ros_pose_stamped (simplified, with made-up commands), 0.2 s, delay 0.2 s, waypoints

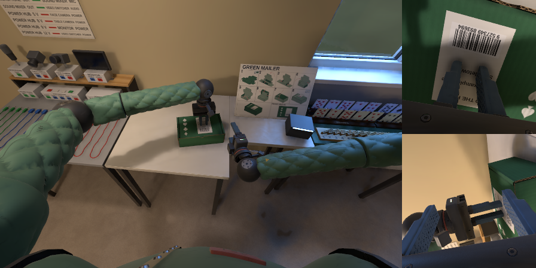R 639 -145 160, 98 15 -14, -14 -2 -99, 80. L 766 -17 89, -4 -1 -100, -15 99 0, 20. Base. Head 0 50. Camera 140 -3 754, 64 0 -77, 0 -100 0
right_pose: {position: {x: 0.6393, y: -0.1455, z: 0.1596}, orientation: {x: -0.571, y: 0.494, z: -0.427, w: 0.498}}
right_gripper: {position: 0.0803}
left_pose: {position: {x: 0.7665, y: -0.0173, z: 0.0889}, orientation: {x: 0.074, y: -0.997, z: 0.001, w: 0.022}}
left_gripper: {position: 0.0199}
base: {forward: 0.0000, left: 0.0000, turn_left: 0.000}
head: {pan: -0.002, tilt: 0.872}

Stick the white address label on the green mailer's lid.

right_pose: {position: {x: 0.6434, y: -0.1681, z: 0.1658}, orientation: {x: -0.569, y: 0.496, z: -0.426, w: 0.499}}
left_pose: {position: {x: 0.7414, y: -0.0222, z: 0.0939}, orientation: {x: 0.074, y: -0.997, z: 0.000, w: 0.024}}
left_gripper: {position: 0.0200}
base: {forward: -0.0001, left: -0.0001, turn_left: -0.001}
